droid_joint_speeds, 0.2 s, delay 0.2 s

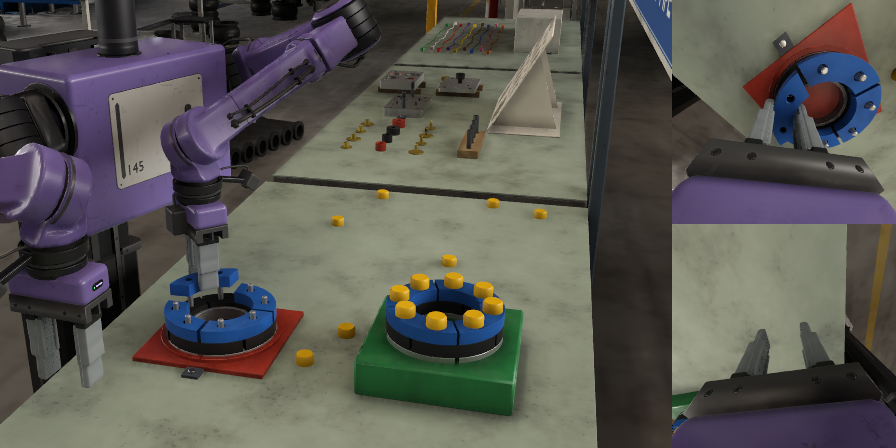R joints 120 94 67 120 51 120 61, 393 -415 114, 0 0 -100, -96 -26 0, 44. L joints 115 0 74 111 87 80 145, 289 -91 74, 0 0 -100, 90 -44 0, 29. Torso joints 722. Base. Camera 1086 -916 595, -52 77 -36, 83 56 0

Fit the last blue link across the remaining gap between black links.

[0.00, 0.00, 0.00, 0.00, 0.00, 0.00, 0.00, 0.53, -0.03, -0.02, -0.03, -0.02, -0.03, -0.03, 0.02, 0.79, 0.000, 0.000, 0.000, 0.00]
